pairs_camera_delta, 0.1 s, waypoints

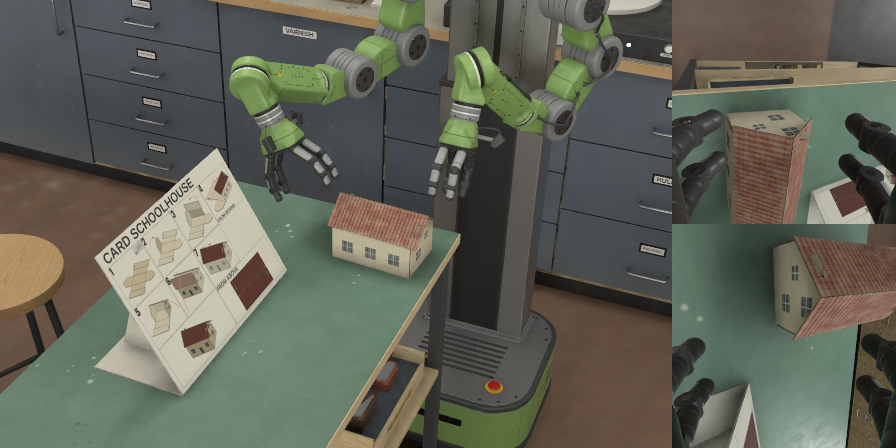R -65 -82 2226, 44 85 28, 77 -20 -60, 118, tips 18 -68 147, 18 67 147, -18 67 147, -18 -67 147. L 231 -68 2166, -19 96 18, -35 10 -93, 92, tips 18 54 146, 18 -54 147, -18 -54 147, -18 54 147. Base. Camera 2148, 0 -84 -55

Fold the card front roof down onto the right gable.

R: position x=-7 y=-4 z=+0 rotation rx=+0.5 ry=-0.5 rz=+0.5 grip=-1 thumb thumb_x=+0 thumb_y=-1 thumb_z=+0 index index_x=+0 index_y=+0 index_z=+0 middle middle_x=+0 middle_y=+0 middle_z=+0 ring ring_x=+0 ring_y=+0 ring_z=+0 | L: position x=+7 y=-1 z=-2 rotation rx=+0.0 ry=-0.1 rz=+0.0 grip=-1 thumb thumb_x=+0 thumb_y=+0 thumb_z=+0 index index_x=+0 index_y=-1 index_z=+0 middle middle_x=+0 middle_y=-1 middle_z=+1 ring ring_x=+0 ring_y=+0 ring_z=+0 | base forward=+0 left=+0 turn_left=+0.0
